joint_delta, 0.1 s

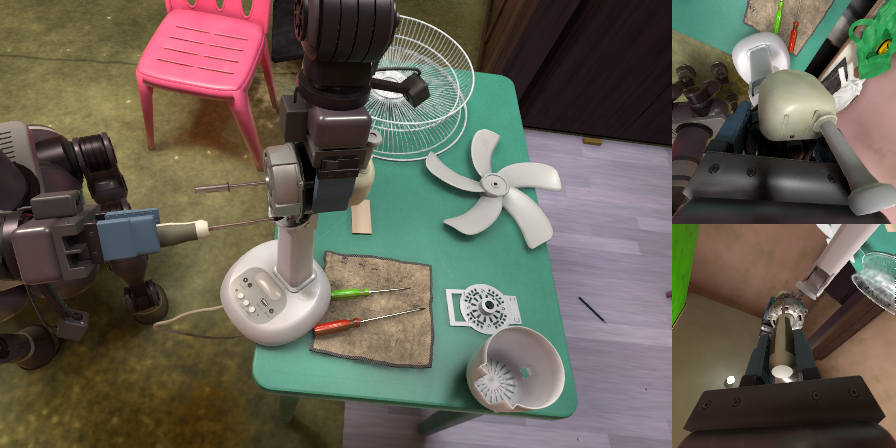R joints 113 2 -122 82 -52 -47 -54, 518 325 1036, 21 98 -5, -70 11 -71, 25. L joints 65 102 -72 103 107 -58 91, 531 518 1053, 20 -14 -97, 96 -19 22, 74. Torso joints 246. Camera 788 368 1447, -42 30 -86, 43 90 10

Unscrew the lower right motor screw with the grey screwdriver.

R443534563498458555718475 L499499501495518498489491 T501
